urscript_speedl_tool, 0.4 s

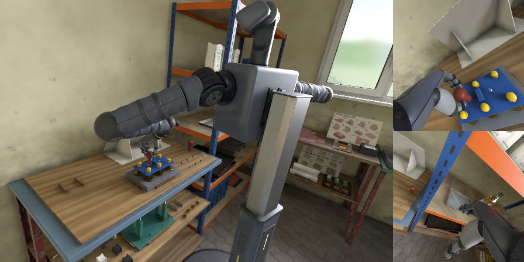R 367 251 1344, 0 100 0, -65 0 76, 96, tips 15 -12 123, 21 106 124, 4 106 125, -13 107 122, -28 104 102. L -181 476 925, 0 100 0, 87 0 -49, 28, tips 15 -25 124, 24 -69 125, 6 -68 125, -10 -42 56, -22 -42 51. Base. Camera 632, 4 33 94, 99 -12 0

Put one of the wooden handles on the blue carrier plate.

speedl(in_tool([0.000, 0.000, 0.000, 0.00, 0.00, 0.00]), a=5) # right
rq_move(0) # right
set_thumb([0.000, 0.000, 0.000]) # right
set_index([0.000, 0.000, 0.000]) # right
set_middle([0.000, 0.000, 0.000]) # right
set_ring([0.000, 0.000, 0.000]) # right
set_little([0.000, 0.000, 0.000]) # right
speedl(in_tool([-0.001, -0.001, 0.002, 0.01, 0.00, 1.01]), a=5) # left
rq_move(219) # left
set_thumb([0.000, 0.000, 0.000]) # left
set_index([0.000, 0.000, 0.000]) # left
set_middle([0.000, 0.000, 0.000]) # left
set_ring([0.000, 0.000, 0.000]) # left
set_little([0.000, 0.000, 0.000]) # left
set_base([0.000, 0.000, 0.000])
